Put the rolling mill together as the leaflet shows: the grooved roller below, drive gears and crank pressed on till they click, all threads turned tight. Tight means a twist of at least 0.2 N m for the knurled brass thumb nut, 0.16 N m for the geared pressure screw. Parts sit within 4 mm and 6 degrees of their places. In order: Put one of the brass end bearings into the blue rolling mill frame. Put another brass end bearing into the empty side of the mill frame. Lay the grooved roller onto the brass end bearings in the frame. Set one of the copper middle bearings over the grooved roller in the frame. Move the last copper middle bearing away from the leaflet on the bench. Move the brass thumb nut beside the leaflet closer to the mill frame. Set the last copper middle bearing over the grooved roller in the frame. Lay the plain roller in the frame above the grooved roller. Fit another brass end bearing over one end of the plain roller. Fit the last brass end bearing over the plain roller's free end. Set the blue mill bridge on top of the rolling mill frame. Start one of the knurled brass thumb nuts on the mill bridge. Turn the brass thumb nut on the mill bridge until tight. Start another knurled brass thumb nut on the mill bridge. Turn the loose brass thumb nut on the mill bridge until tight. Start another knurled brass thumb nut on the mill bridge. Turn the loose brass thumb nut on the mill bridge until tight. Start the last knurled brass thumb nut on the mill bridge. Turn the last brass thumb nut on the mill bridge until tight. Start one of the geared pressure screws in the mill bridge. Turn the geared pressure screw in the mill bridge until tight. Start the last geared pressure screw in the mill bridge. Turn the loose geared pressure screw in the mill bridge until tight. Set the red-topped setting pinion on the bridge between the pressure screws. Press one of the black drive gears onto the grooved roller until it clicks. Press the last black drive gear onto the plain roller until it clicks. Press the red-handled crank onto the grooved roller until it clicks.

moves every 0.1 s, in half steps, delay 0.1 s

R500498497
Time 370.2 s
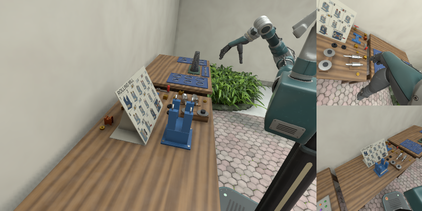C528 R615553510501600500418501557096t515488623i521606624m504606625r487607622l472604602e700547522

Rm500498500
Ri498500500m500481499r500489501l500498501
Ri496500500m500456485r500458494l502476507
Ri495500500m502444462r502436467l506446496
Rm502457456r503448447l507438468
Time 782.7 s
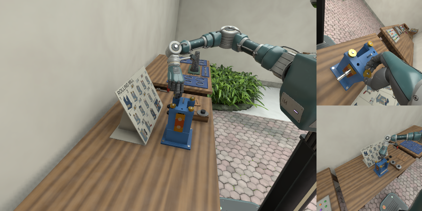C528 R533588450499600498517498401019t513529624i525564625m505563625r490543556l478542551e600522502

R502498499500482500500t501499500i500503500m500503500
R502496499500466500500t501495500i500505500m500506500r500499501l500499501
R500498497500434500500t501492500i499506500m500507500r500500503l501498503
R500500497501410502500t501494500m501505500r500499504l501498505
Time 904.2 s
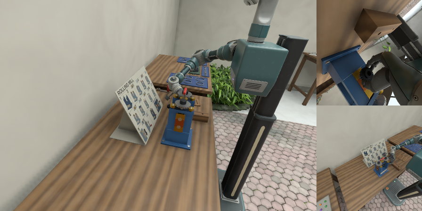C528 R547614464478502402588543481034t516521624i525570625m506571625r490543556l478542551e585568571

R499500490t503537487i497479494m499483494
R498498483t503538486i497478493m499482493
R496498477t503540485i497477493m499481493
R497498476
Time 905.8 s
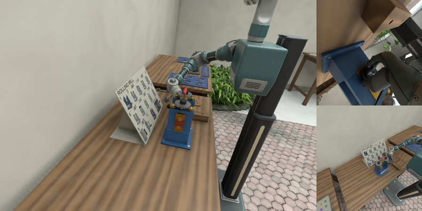C528 R545615455478502402589542481033t514521624i525568625m505570625r490543556l478542551e579571566

R498498483
R501496492
R503498500
R504498505
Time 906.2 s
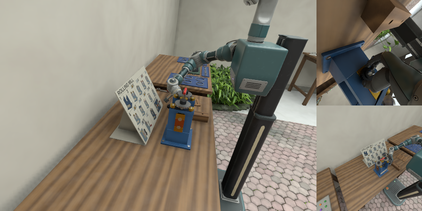C528 R545615455478502402589542481033t514521624i525569626m505570625r490543556l478542551e579571566

R504498505
hold
hold
Rt504540485i496478493m500481493
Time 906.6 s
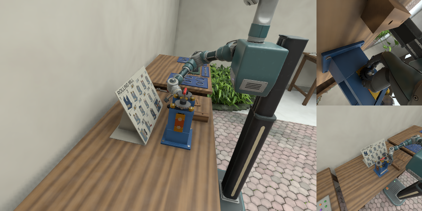C528 R545614456478502402588543481033t515521624i525569626m505570625r490543556l478542551e580571566

Rt501521495i498489497m500490497
Rt499500500i500499500m500499500
R503500503t500499500i500501500m500501500
Rt500499500i500502500m500502500
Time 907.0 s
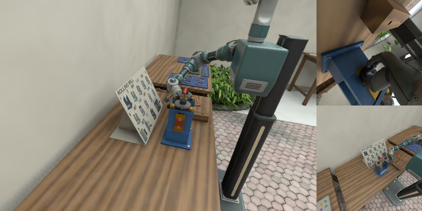C528 R545614456478502402588543481035t515520625i526570626m505571625r490543556l478542551e580571567

R501500504t500499500i500502500m500502500
R501500504t500498500i500502500m500503500
R502500506t500493499i499508499m500508499r500498503l501498502
R505500509t500490499i498512499m501512499r500497504l500499503
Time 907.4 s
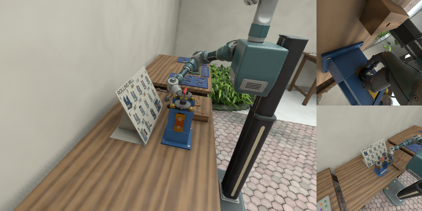C528 R545614457478502402588542481040t515518625i526573626m505574626r490543556l478542551e581570567

R507500520t500493500m501509500r500498507l501498506
R509500532i499505500m501504500l500499503
R512498548509500498500r500500504
R514496565523500496500t500501500r500500502l500499503e523446533
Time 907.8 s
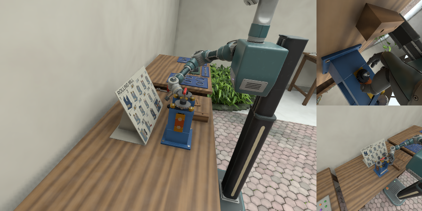C528 R546614463478502402588542481059t515509624i524584625m506584625r490541563l478540556e584569569

R513494582547496493500r500500502l501499503e515420535
R505492594570494489500r500500502e500404527
R495494597586494486500
R482498598593494485500l500500501
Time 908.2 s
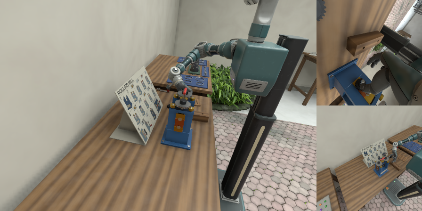C528 R548615480481538409591541498058t515510624i524584625m506584625r490540565l479539559e587555576

R471504594596494485500
R460510588596494485500
R455518579592494486500
R451528569589494486500
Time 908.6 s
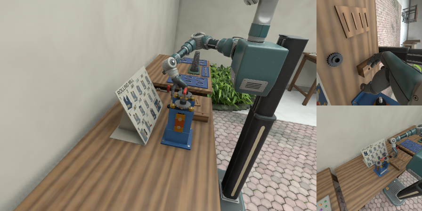C528 R543618501491586450594523524058t515510624i524584625m506583625r490540566l479539560e576540572

R458534552577494488500e405480416
R470538529562496491500e420496421
R485530513541496496500e447506443
R497516503520498499500e475508471
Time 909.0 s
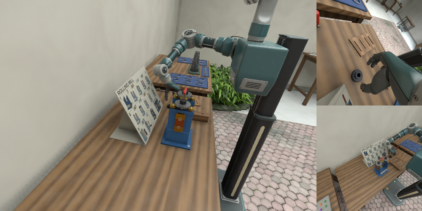C528 R536626512500600495594502533058t515510624i524584625m506583625r490540566l479539560e558536557

R502504499e492504491
Re499502498
hold
hold
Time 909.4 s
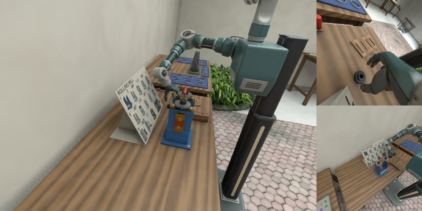C528 R536627513500600500594500534058t515510624i524584625m506583625r490540566l479539560e555537553

hold
R500500497
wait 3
R500518497
R499536498
R499546498
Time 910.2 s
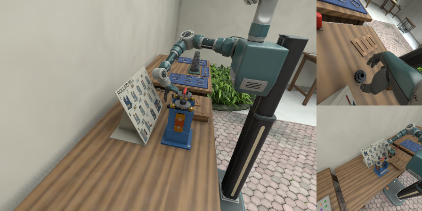C528 R535630512500600500594500533058t515510624i524584625m506583625r490540566l479539560e555538553

R499540498
R502536499
R502530499
R502518499
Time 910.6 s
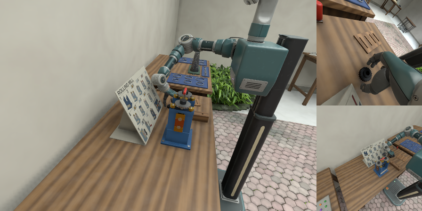C528 R535638512500600500594500533058t515510624i524584625m506583625r490540566l479539560e553543551

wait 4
R502498499
hold
hold
Rt500505500i500495500m500495500
hold
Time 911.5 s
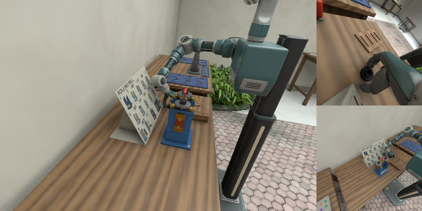C528 R535639513500600500594500533058t515510624i524583625m506583625r490540566l479539560e553545550

Rt500505500i500495500
Rt500504500i500495500m500495500
Rt500504500i500495500
Rt500504500i500495500m500496500
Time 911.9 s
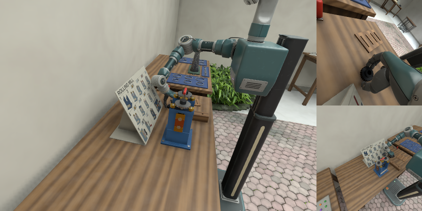C528 R535639513500600500594500533045t515516624i524577625m506577625r490540566l479539560e553545550

Rt500504500i500495500m500496500
Rt500504500i499500500m500496500
Rt500504500m500496500
Ri499497500m500499500
Rt501513497i500491498m500495498r500500498l500501498
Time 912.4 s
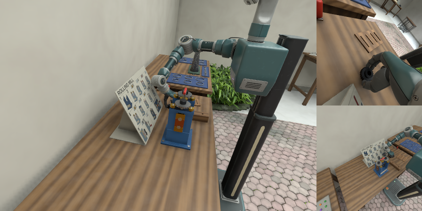C528 R535639512500600500594500533038t515520625i523574625m506573625r490540566l479539560e553545550

Rt501522494i499487497m500490496r500500497l501500497
R502496499t502525493i499487497m499488496
R502488499t502525493i498486497m499488497r500500497l501501497
R502478499r500500497l501500498
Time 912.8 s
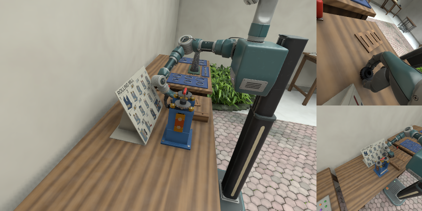C528 R535639513500600500594500533034t515522624i524572625m506572624r490540563l479539557e553545550

R502470499l500500498
R502464499r500500497l500500498
R500464497
R502472499r500501497l500501498
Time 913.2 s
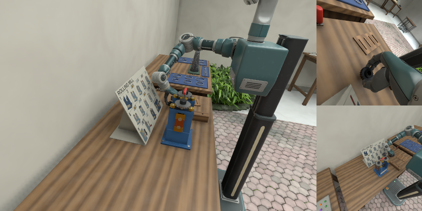C528 R535633513500600500594500534034t515522624i523572625m506571625r490540560l479540554e554541552

R502484499
hold
Rt502525493r499501498l500501499
hold
R503492492493502501500
R511482482479506500500e517490522
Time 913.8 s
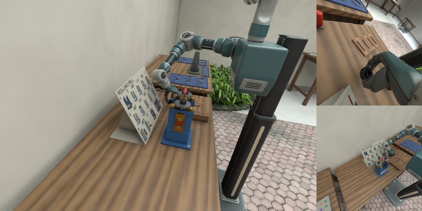C528 R535631513500600500594500533034t515522624i523572625m506571625r490542557l478541552e555539553

R519470470463508500500r500501499l500501499e534488542
R525460459450510501500
R528454449440512502500
R529454445438512501500
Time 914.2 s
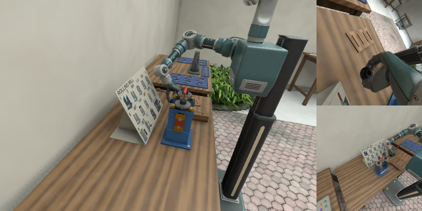C528 R538625507499597478596508528034t515522624i523572625m506571625r490542556l478542551e561538560

R527456442436512503500
R525458438435512501500
R524462436435512501500
R523466435435512501500
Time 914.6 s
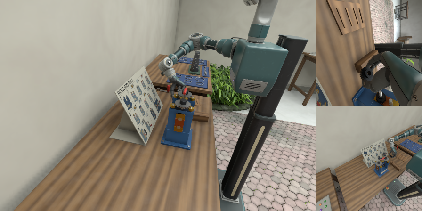C528 R543615494494578438597519513034t515522624i523572625m506571625r490543556l478542551e574542570

R520468432435512501500
R518472426435512501500
R512476423436512503500e525556502
R507484422438512501500e513562491
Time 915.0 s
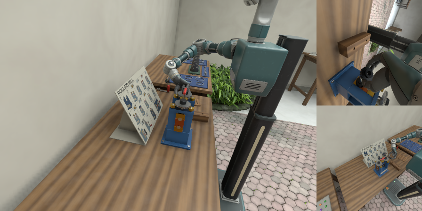C528 R546606477485538409597522494034t515522624i523572625m506571625r490543556l478542551e583555574

R502490429443512502500e507566483
R498498440454510503500e503560482
R500498460470506502500
R501500480
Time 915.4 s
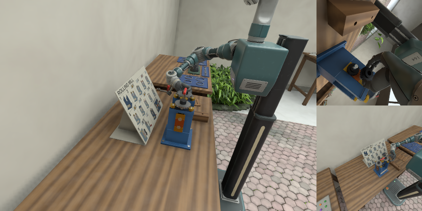C528 R546603465478507403596519480034t515522624i523572625m506571625r490543556l478542551e584564572

hold
R502500499500500500500
hold
hold
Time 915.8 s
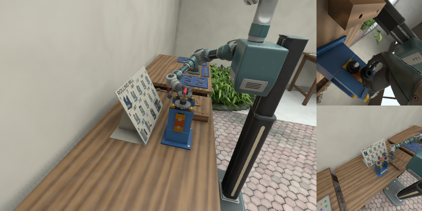C528 R546603463477501403596518478034t515522624i523572625m506571625r490543556l478542551e584567570

R505498496499498498500
R503500492
R501500486
R498500483
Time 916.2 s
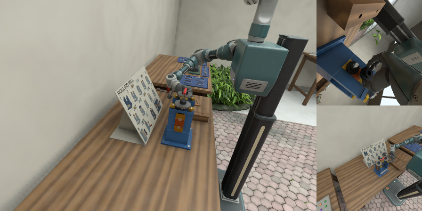C528 R546603463478500402596517479034t515522624i523572625m506571625r490543556l478542551e583567570

R499498487
R499500490
R501498492
R499500490
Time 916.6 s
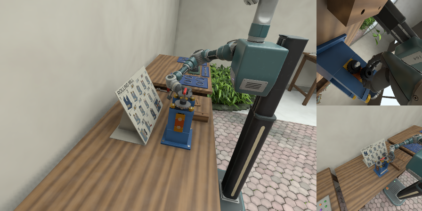C528 R546603460478500402596517479034t515522624i523572625m506571625r490543556l478542551e582568569

R501498492
R501500492
R501498492
hold
